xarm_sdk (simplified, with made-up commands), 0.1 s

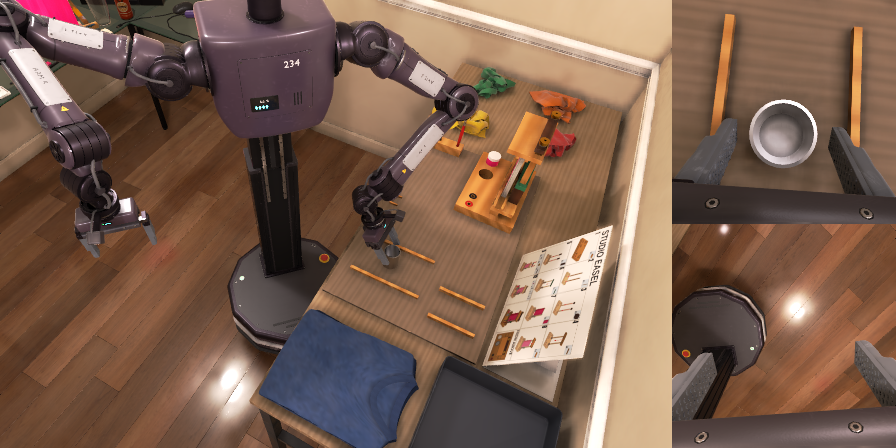R 322 -401 1158, 0 0 -100, 0 -100 0, 110. L 319 271 851, 35 35 -87, 71 -71 0, 72. Base. Camera 999 -154 2000, -57 21 -80, 30 95 3
right.set_servo_cartesian([321.9, -401.0, 1157.9, -179.9, 0.0, 0.2])
right.set_gripper_position(850)
left.set_servo_cartesian([318.5, 271.2, 851.3, -179.9, -29.9, 44.9])
left.set_gripper_position(559)
base.move(0.0, 0.0, 0.0)

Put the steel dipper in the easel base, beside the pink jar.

right.set_servo_cartesian([321.6, -401.1, 1158.0, -179.9, 0.0, 0.2])
left.set_servo_cartesian([321.9, 275.8, 842.0, -180.0, -29.9, 44.9])
base.move(0.0, 0.1, 0.0)
